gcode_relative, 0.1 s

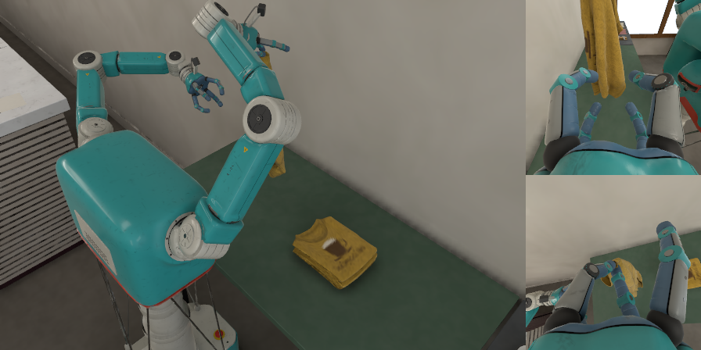R 438 -41 1394, 77 7 -63, -54 -45 -71, 0, tips 0 -5 124, 75 0 122, 0 3 127, -75 0 122. L 420 172 1151, -2 -96 -26, -72 -17 68, 59, tips 0 36 123, 36 0 123, 0 -36 123, -36 0 123. Base. Camera -302 -843 1929, 51 55 -67, 73 -68 -1

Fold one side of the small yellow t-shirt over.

T1 G91 G1 X0.2 Y-0.4 Z-0.5 A-0.1 B0.1 C-0.5 S0.0
T2 G91 G1 X0.0 Y-0.3 Z-0.3 A0.0 B0.0 C0.0 S53.6
T2 M100 (thumb) 0.0 -4.0 -0.5
T2 M100 (index) -5.4 0.0 -0.1
T2 M100 (middle) 0.0 5.4 -0.1
T2 M100 (ring) 5.4 0.0 -0.1
